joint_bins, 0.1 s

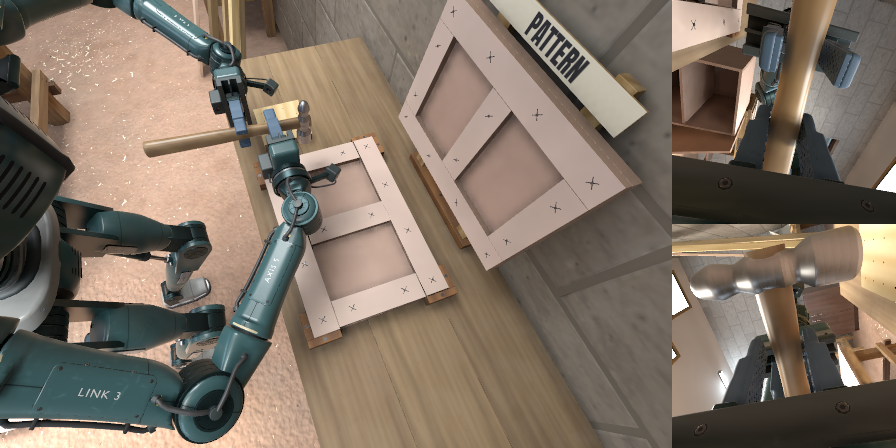R joints 47 28 -59 90 -45 40 10, 470 65 160, 1 100 0, -1 0 -100, 34. L joints 63 56 -87 104 -4 44 -21, 412 56 159, -4 -100 0, 1 0 100, 26. Torso joints 352. Base. Camera 414 -389 646, 19 39 -90, 94 -34 5

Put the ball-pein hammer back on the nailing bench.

128 128 129 127 128 127 128 80 128 128 128 128 128 128 128 0 128 128 128 128
